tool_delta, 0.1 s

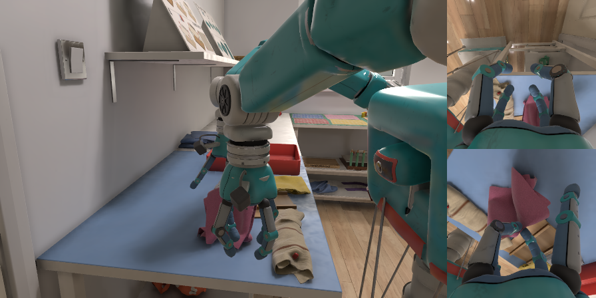R 14 259 675, 0 100 -1, 1 1 100, 0, tips 0 -8 120, 83 0 119, 0 6 120, -84 0 118. L 36 251 421, 1 100 -1, -82 0 -57, 43, tips 0 29 123, 28 0 123, 0 -28 123, -28 0 123. Base. Camera 371, 0 24 97, 100 0 0

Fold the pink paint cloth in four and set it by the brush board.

R497511506500500501500t500516489i502500498m500477483r499500500 L500500500500500500501t500501500i500500500m500499500r500500500 B500500500
